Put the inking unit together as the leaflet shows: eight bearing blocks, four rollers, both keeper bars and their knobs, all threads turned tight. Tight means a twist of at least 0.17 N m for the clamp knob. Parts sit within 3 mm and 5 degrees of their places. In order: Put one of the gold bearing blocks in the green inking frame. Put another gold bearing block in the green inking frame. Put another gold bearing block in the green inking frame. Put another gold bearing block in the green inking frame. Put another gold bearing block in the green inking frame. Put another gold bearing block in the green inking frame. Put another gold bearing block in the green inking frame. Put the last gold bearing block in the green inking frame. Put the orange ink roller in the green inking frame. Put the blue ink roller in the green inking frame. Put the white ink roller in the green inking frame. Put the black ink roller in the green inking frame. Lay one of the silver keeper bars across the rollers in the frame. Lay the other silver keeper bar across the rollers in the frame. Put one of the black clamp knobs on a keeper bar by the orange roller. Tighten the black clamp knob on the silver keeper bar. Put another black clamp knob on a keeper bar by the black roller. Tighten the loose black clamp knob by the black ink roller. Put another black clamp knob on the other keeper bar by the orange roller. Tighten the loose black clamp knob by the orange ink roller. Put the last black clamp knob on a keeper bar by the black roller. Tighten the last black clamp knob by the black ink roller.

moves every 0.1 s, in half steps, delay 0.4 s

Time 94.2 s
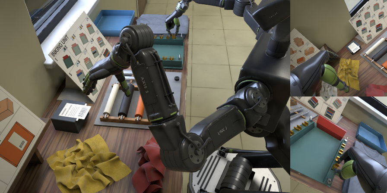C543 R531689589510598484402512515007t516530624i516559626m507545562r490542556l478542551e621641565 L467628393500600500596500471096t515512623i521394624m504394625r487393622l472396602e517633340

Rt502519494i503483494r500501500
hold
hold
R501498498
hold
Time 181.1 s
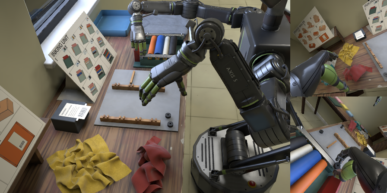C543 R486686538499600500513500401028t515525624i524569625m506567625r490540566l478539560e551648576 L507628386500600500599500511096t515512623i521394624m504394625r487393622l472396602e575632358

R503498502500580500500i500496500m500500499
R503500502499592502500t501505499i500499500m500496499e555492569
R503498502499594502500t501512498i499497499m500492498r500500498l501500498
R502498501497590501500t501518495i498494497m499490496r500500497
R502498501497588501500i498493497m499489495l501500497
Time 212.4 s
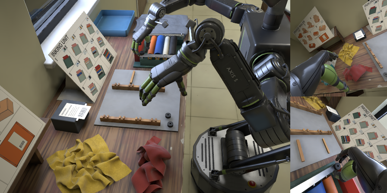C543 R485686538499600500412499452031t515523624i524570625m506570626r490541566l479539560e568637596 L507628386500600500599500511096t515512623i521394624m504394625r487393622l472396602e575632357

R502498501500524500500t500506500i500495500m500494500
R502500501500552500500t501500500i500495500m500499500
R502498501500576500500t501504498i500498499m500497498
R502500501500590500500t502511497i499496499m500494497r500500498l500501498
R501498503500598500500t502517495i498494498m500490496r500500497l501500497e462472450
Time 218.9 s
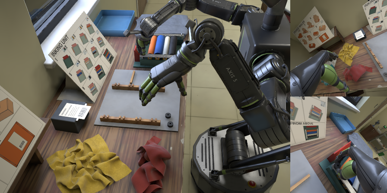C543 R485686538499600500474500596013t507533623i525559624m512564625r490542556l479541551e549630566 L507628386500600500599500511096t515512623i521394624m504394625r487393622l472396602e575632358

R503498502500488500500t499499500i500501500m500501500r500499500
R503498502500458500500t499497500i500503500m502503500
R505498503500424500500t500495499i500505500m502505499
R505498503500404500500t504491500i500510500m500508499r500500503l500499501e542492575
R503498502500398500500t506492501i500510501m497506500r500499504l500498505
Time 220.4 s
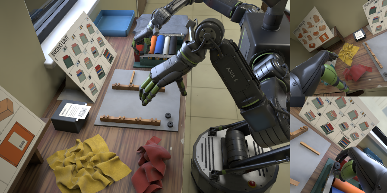C543 R486686538499600500401499515032t514523624i524570625m506571626r490541565l479539559e564631590 L507628386500600500599500511096t515512623i521394624m504394625r487393622l472396602e575632358

R502498501500502500500t500504500i500495500m500499500
R502498501500504500500t500499500i500494500
R502498501500504500500t501514495i498493497m499492496r500500499l500500499
R502500501500504500500t503529489i497487495m499484493r500500497l500500497
R503498502500508500500t503530488i497487494m499484493l501500497
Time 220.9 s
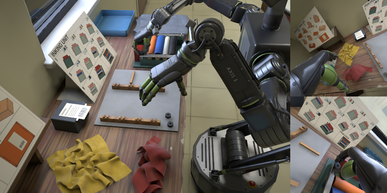C543 R486686538499600500401499517020t515529625i524563626m506564626r490541566l479539560e563631590 L507628386500600500599500511096t515512623i521394624m504394625r487393622l472396602e575632358

R503498502500520500500r500500497
R501498503500534500500t503529488i498486495m500484493r500500497l501501498
R501498503500542500500t505533485i497485494m500481491l500500498e481488473
R502498504500542500500t506536482i496483493m499480490r500500497l500500498
R502498504500542500500t508538481i496483493m498478489r500500497l500500498
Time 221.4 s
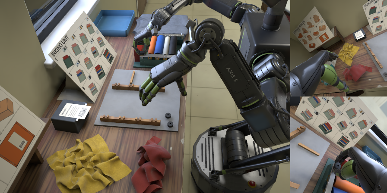C543 R486686538499600500403499523015t515531624i524561625m506563625r490541563l479539557e563631589 L507628386500600500599500511096t515512623i521394624m504394625r487393622l472396602e575632358

R502498504500544500500t510538481l500501498
R503496506500544500500r500501497l500501498
R501496505500542500500i496481492m506484492l500501498e481494466
R501496505500542500500
R501496505500544500500t513536481m505483491r499501499l500501499
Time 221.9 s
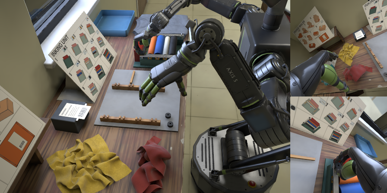C543 R485686538499600500418499557012t510533623i524560625m500560624r490540559l479540554e558629583 L507628386500600500599500512096t515512623i521394624m504394625r487393622l472396602e575632357

R501498503498544499500
R499498502500542500500
R498496499500542500500t515537481i494480491r500501499
R499496497500540500500t517537481e484500460
R499496497498524499500
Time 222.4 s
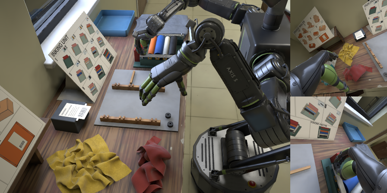C543 R486686539499600500449500586013t508533623i526560625m509561625r490542557l478542551e552629572 L507628386500600500599500511096t515512623i521394624m504394625r487393622l472396602e575632358

R501496498t521538481m495481491
R499496497499500502500
Rt522538480
Ri498478490m500487493
Rt516529488i499483493m501491495
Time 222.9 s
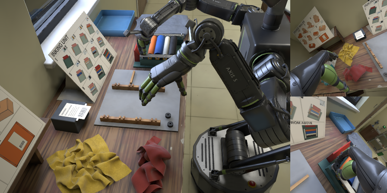C543 R486686539500600500474500597012t506533623i522561625m509561624r490543556l478542551e549630566 L507628386500600500599500511096t515512623i521394624m504394625r487393622l472396602e575632358

R497496498497496501500t506511497i500494498m500497498
R495496497497486501500t499499500i501500500m499501500
R495496497499456502500t499497500i499503500m499503500
R498496496500422500500t500495500i499504500m499504500
R499496497500402500500t505491501i501509500m501510501r500500503l501498502e542492575
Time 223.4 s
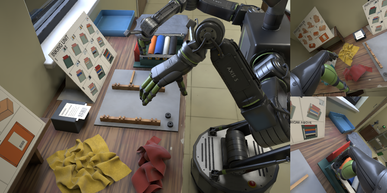C543 R486686539500600500473500596011t508533623i522562625m506558624r490543556l478542551e549630566 L508628386500600500599500511096t515512623i521394624m504394625r487393622l472396602e575632358

R501498498500396500500t508491501i502507500m501511501r500499504l501498503
R505498499499396502500t507495501i502503500m502510501r500498507l501498506e552508578
R507498500499402502500t504499501i501499500m501503501r500499504l500499505
R503496502499438502500m501499500r500500504
Rt501501500r500500502l500500502
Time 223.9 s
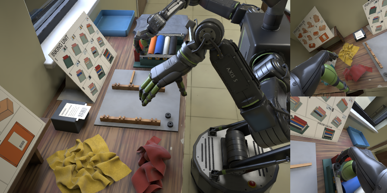C543 R485686538500600501425500566027t509526623i522570625m505566625r490542557l479541552e554628577 L507628386500600500599500512096t515512623i521394624m504394625r487393622l472396602e575632357

Rr500500502l500500502
Rr500500502
Rt500505500i500495500m500495500r500499502
R503498502t500504500
R503500502t500504500i500495500m500495500
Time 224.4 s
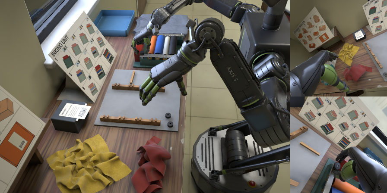C543 R485686538499600500401499516032t514523624i523570625m506571625r490541564l479539558e563631590 L507628386500600500599500511096t515512623i521394624m504394625r487393622l472396602e575632357

R503500502500502500500t500504500i500495500m500495500
R502498501500504500500t500504500i500495500m500495500
R503498499t500504500i500494500m500499500
R503498499500504500500t501507498i500496498m500496498
R503498502500504500500t503522492i498490496m499489495r500500497l501500498
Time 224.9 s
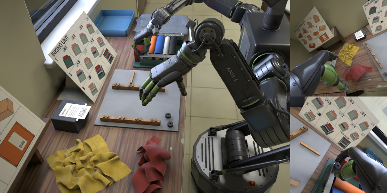C543 R486686538499600500401499516022t515528624i523564626m506565625r490540566l478539559e563631590 L507628386500600500599500511096t515512623i521394624m504394625r487393622l472396602e575632357

R503498502500506500500t505534484i497484493m499482491
R502498501500520500500t503527489i498487495m499485493r500500497l501501497
R501498503500534500500i498486495m499484493r500500497l501500497e484488477
R501496503500542500500t503529487i498485494m499482492r500500497
R502496504500544500500t505533485i497484494m499480491r500500497l500500498
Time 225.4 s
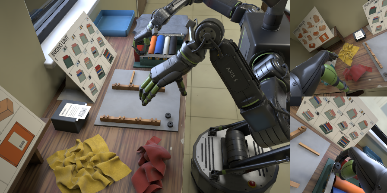C543 R486686538499600500402499520016t516532624i523561625m506564625r490540564l479539558e563631590 L507628386500600500599500511096t515512623i521394624m504394625r487393622l472396602e575632358

R502498504500544500500t508537481i497483493m500478489r500500497l500500498
R502498504500542500500l500500498
R501496505500542500500t511537482r500501497l500501498
R502496504500542500500m494476489l500501498e478494462
R502496504500544500500t514537481m493476488
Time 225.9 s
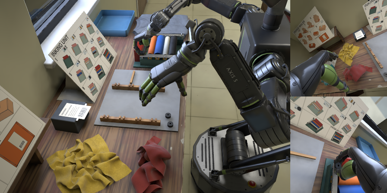C543 R485686537499600500416499554014t510532623i524559624m506564625r490540560l479540554e558629582 L507628386500600500599500512096t515512623i521394624m504394625r487393622l472396602e575632357

R502496504500542500500
R504496505498542499500t518537481r499501499l500501499
R504496505498544499500
R504496505500544500500
R502496504500540500500t519537481i495484493m501479489r500502499e484500463
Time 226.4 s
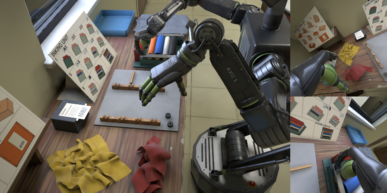C543 R485686538499600500442499581012t507533623i525557624m506564625r491541557l479540552e552629574 L507628386500600500599500511096t515512623i521394624m504394625r487393622l472396602e575632358

R502496504501526498500
Rt520537481i494483493m499478489
Rt521538480i493482492m495477488
hold
Rt516530488i496486494m497481491
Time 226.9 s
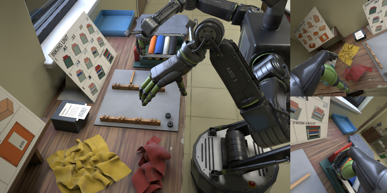C543 R486686538499600500473500596012t508533623i527558624m510563625r490543556l478541551e549629566 L507628386500600500599500511096t515512623i521394624m504394625r487393622l472396602e575632358

Rt506511498i499494498m504494498
Rt500499500i501500500m507503501
R502498501497502501500t499497500i500503500m504505501
Rt499496499i500505500m503507500
R502498501t504486500i500516500m501514499r500498504l500500503
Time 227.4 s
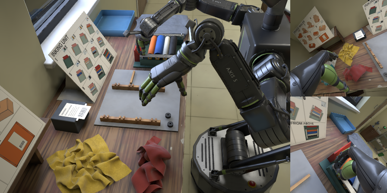C543 R486686538500600501473499596013t508532623i527559625m507562625r490543556l478541551e549629566 L507628386500600500599500511096t515512623i521394624m504394625r487393622l472396602e575632358

Rt506487500i499517499m498511499r500499504l500499503
Rt506492501i498510500m497505500r500498507l501498506
Rt504499501i497502500m497499500r500500504l500499504
Rr500500504l500500503
Rm499499500r500500502l500500502
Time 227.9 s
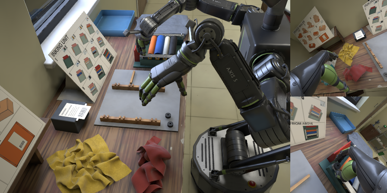C543 R485686538499600499474500596039t510520623i527573625m510576625r490542559l478541553e549630566 L507628386500600500599500511096t515512623i521394624m504394625r487393622l472396602e575632358

R502498501500496500500t501500500r500500502
R502496501500492500500t501500500
R503490502500486500500r500499501l501500501
R504482500500482500500r500499501
R507470488500478500500
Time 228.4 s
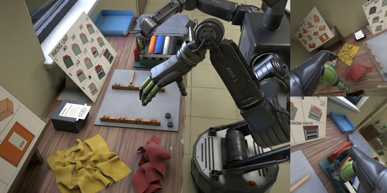C543 R485686538499600499473500596041t514519624i524575625m507575625r490541564l478540558e549630566 L507628386500600500599500511096t515512623i521394624m504394625r487393622l472396602e575632358

R511462469500474500500r500500501l500499501
R520466442500468500500
R526480420500464500500
R529490410500464500500e494486471
R528496408499464502500e491490467
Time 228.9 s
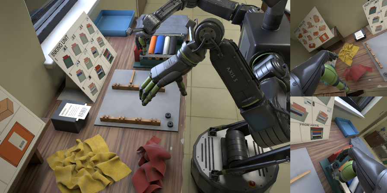C543 R486680535500600500456500590041t515519624i524575625m507575625r490540566l479539559e551626568 L507628386500600500599500511096t515512623i521394624m504394625r487393622l472396602e575632358

R530498409500464500500e491492464
R530500409498462499500e490494462
R528498408498462499500
R530498409500464500500
R530498409500464500500
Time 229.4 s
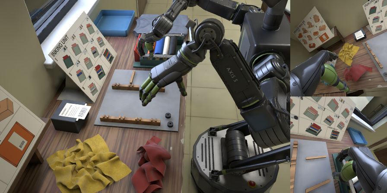C543 R493678511500600500429499570041t515519624i524575625m507575625r490540566l479539560e549623561 L507628386500600500599500511096t515512623i521394624m504394625r487393622l472396602e575632358

R530498409499464502500
R530498409497464501500e494498450
R530498409498464499500e495500449
R529496410500462500500e490522450
R529498410500462500500e491526448
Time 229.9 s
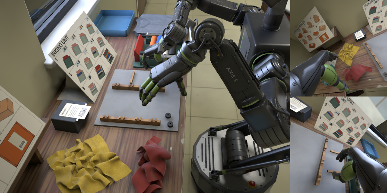C543 R500678488500600500411500545041t515519624i524575625m507575625r490540566l479539560e547623551 L507628386500600500599500511096t515512623i521394624m504394625r487393622l472396602e575632358

R527498409499464502500
R530500409499464502500
R529508410498464499500
R528522417498464499500
R523544432499464502500
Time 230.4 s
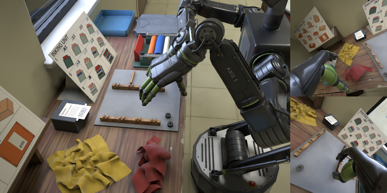C543 R507678460500600500400500508041t515519624i524575625m507575625r490540566l479539560e545626535 L507628386500600500599500511096t515512623i521394624m504394625r487393622l472396602e575632358

R517562450499462502500
R510564471497462501500e489566498
R507554488497464501500e489572512
R503536499500464500500e492560518
R502518501500466500500
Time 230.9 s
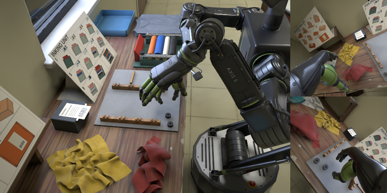C543 R513685441500600501403500477041t515519624i524575625m507575625r490540566l479539560e544631524 L507628386500600500599500511096t515512623i521394624m504394625r487393622l472396602e575632358

R501506503499480502500
hold
hold
R502498501498500499500
hold
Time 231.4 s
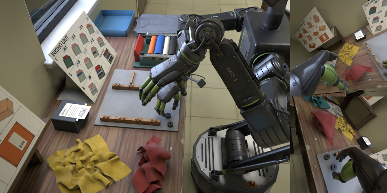C543 R514696438500600501415500447041t515519624i524575625m507575625r490540566l479539560e542646528 L507628386500600500599500511096t515512623i521394624m504394625r487393622l472396602e575632357

hold
R502508504t500505500i500496500m500495500 Le496508502
R502520504
R502524501i500496500m500495500
R502518501t500504500i500496500m500495500
R503516502t500504500i500496500m500495500
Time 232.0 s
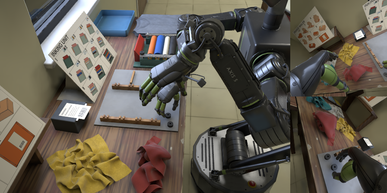C543 R514697438500600500416500446041t515519624i524575625m507575625r490540566l479539560e542647529 L507628386500600500599500511096t515512623i521394624m504394625r487393622l472396602e575632358

R502508501502500501500t500504500i500496500m500495500
R502502501t500504500i500496500m500495500
R502500501500500500500t500504500i500496500m500495500
Rt500504500i500496500m500495500
Rt500499500i500496500m499500500
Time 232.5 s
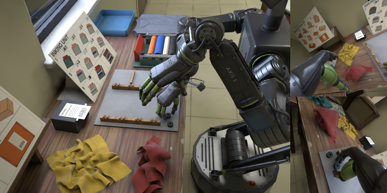C543 R514702438500600500416500447026t515526624i524568625m507566625r490540566l479539560e542650528 L507628386500600500599500511096t515512623i521394624m504394625r487393622l472396602e575633358

R502494504500498500500i500496500m500501499
R502476504500492500500i500496500
R503452506500484500500i500496500
R506428517500478500500t500504499i499500500m500499500
R510416534500474500500t501509498i499499499m500497499r500500498l500501498
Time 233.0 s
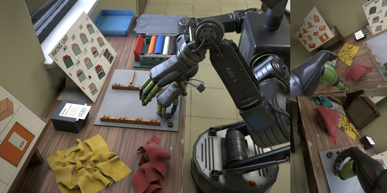C543 R514703438500600501416500446020t515527625i524562625m506563626r490540566l479539560e542650528 L507628386500600500599500511096t515512623i521394624m504394625r487393622l472396602e575633358

R515426562500472500500t501510498r500500497l501500497e501454570
R519446583500472500500t501509498i500496499m500496499e506460589
R523470596500472500500t501509498i500494499m499495499r500500497l501501497
R524488602500472500500t501510497i499493498m499494498r500500497l501500497
R526496603501472498500t501512497
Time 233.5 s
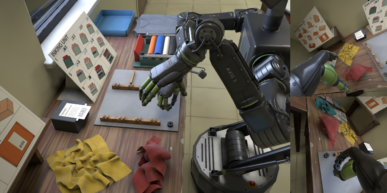C543 R515687443500600501427500432019t515528624i523561625m507563625r490540565l479539559e542642539 L507628386500600500599500511096t515512623i521394624m504394625r487393622l472396602e575632358

R526498603501472498500t501514496i499493497m500494497r500500497l500500498
R525498605501472498500l500500498
R525498605501470498500r500501497e546516596
R525498605501470498500m500495498l500501498e552514590
R523498604500472500500e555516580
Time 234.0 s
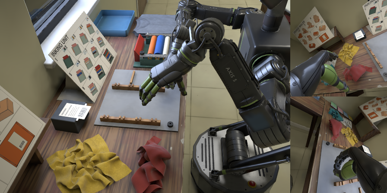C543 R520682466499600501444500417017t515529624i524560625m506562625r490540561l479539555e546642562 L507628386500600500599500511096t515512623i521394624m504394625r487393622l472396602e574633358

R524500602501472498500r499501498
R526498603501472498500
R525500605501472498500r499501499l500501499
R525500605501472498500
R524500599501470498500
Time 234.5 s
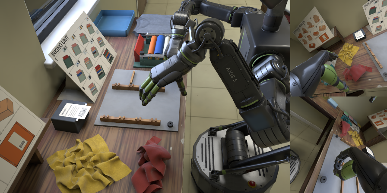C543 R527681497498600500471500404017t515529624i524560625m506562624r491541558l479540552e562647591 L507628386500600500599500511096t515512623i521394624m504394625r487393622l472396602e575633358

R521502591501470498500
R515506569501472498500
R511508545501474498500e516502509
R505506524501484498500
R502502508501494498500
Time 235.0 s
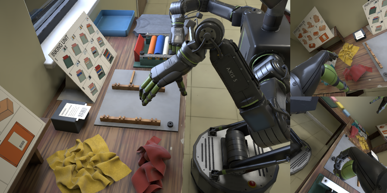C543 R534681523498600500497500400017t515529624i524560625m506562625r490542556l478541551e578652605 L508628386500600500599500511096t515512623i521394624m504394625r487393622l472396602e575633358

hold
hold
R503504499
R503508499499500502500
R502508501
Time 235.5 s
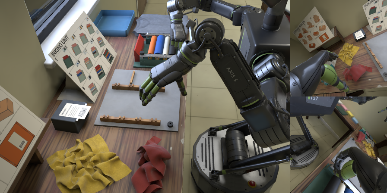C543 R535682531499600500512500401017t515529624i524560625m506562625r490542556l478541551e580652606 L507628386500600500599500512096t515512623i521394624m504394625r487393622l472396602e575633358

hold
R502502501
hold
R503500499
R504500500
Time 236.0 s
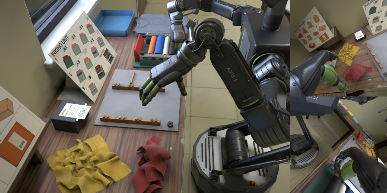C543 R535683531498600500512500401017t515529624i524560625m506562625r490542556l478541551e581653606 L508628386500600500599500511096t515512623i521394624m504394625r487393622l472396602e575632358

R503502502
R501504503
hold
R502500501
hold
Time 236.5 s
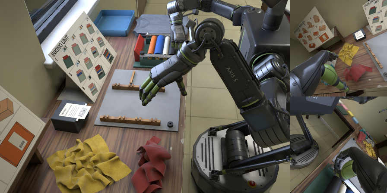C543 R536684531498600500512500401017t515529624i524560625m506563625r490542556l478541551e581653606 L507628386500600500599500511096t515512623i521394624m504394625r487393622l472396602e575632358

hold
R503502502500504500500t503515496i498492498m500493498r500501499
R502504504500512500500m500493497
R501502503500532500500i498492497
R501500503500556500500t503516495
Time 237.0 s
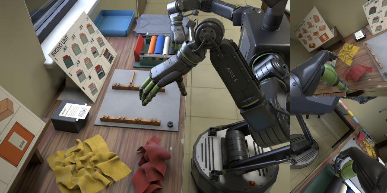C543 R535685531498600500512500401017t515529624i524560625m506563625r490542556l478541551e581654606 L507628386500600500599500511096t515512623i521394624m504394625r487393622l472396602e575632358

R503500502500576500500
R503500502499590502500
R502500501497594501500e537478517
R502500501497594501500
R502500501498594499500
